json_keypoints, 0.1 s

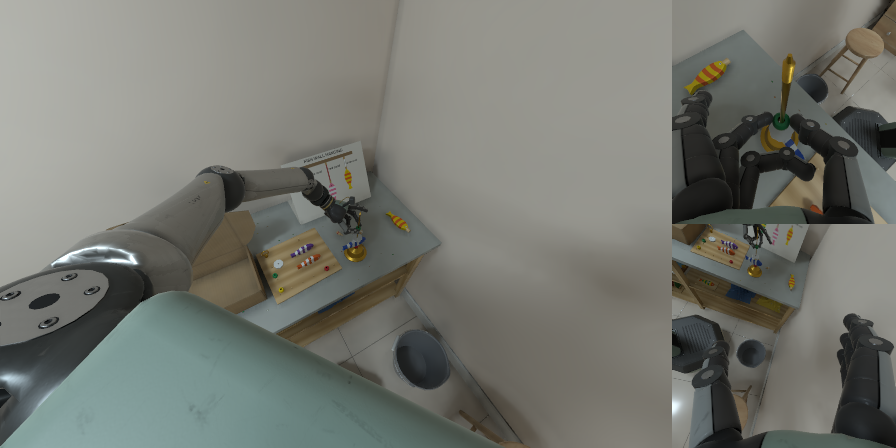R 414 -467 549, 50 58 -65, 87 -35 35, 126, tips 0 -75 145, 23 74 147, 0 74 147, -23 74 147. L 648 160 186, 10 -73 -68, -99 -12 -1, 18, tips 0 15 144, 23 -84 142, 0 -20 147, -23 22 98. Base. Head 23 52. Camera 124 28 887, 57 24 -78, 39 -92 0
{"right": {"points": [354.2, -535.8, 626.7, 350.2, -441.0, 523.1, 477.0, -492.5, 574.1], "thumb": [0.0, -75.3, 145.1], "index": [23.0, 73.6, 146.7], "middle": [0.0, 73.6, 146.7], "ring": [-23.0, 73.6, 146.7]}, "left": {"points": [636.3, 247.5, 267.5, 628.9, 157.6, 186.1, 666.8, 162.3, 186.5], "thumb": [0.0, 15.5, 143.8], "index": [23.0, -84.2, 141.6], "middle": [0.0, -20.4, 147.0], "ring": [-23.0, 21.7, 97.6]}, "base": [0.0, 0.0, 0.000], "head": [0.399, 0.901]}

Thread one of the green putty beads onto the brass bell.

{"right": {"points": [354.1, -535.8, 626.7, 350.2, -441.1, 523.0, 477.0, -492.6, 574.1]}, "left": {"points": [635.4, 250.7, 240.1, 636.4, 158.5, 162.5, 659.3, 161.5, 162.7], "thumb": [0.0, 12.2, 143.3], "index": [23.0, -84.4, 142.3], "middle": [0.0, -18.0, 146.5], "ring": [-23.0, 21.7, 97.4]}, "base": [0.1, -0.1, 0.000]}
